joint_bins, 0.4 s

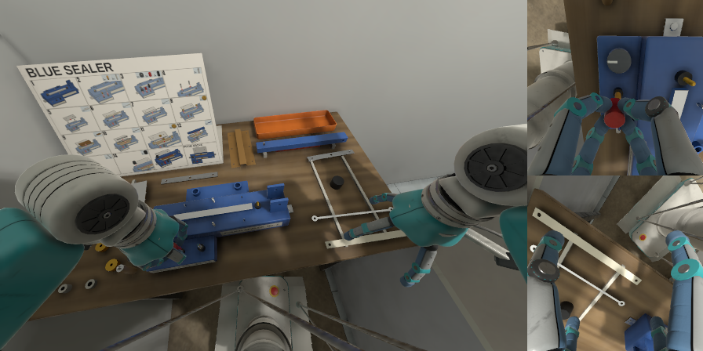R joints -15 1 -15 122 -3 -107 -81, 243 -232 121, 0 -1 -100, 0 100 -1, 126, tips 0 -73 123, 72 0 123, 0 72 123, -72 0 123. L joints -11 11 -32 114 3 -100 -94, 229 181 83, -1 1 -100, 57 82 1, 14, tips 0 13 122, 14 0 122, 0 -14 122, -14 0 122. Torso joints 649. Base. Head 0 55. Camera 147 0 452, 57 0 -82, 0 -100 0

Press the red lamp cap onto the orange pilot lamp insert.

128 128 128 128 128 128 128 255 128 128 128 128 128 128 128 128 128 128 128 128 130 128 129 123 129 131 127 0 128 128 128 128 128 128 128 128 128 128 128 128 128 128 128 128 128 128
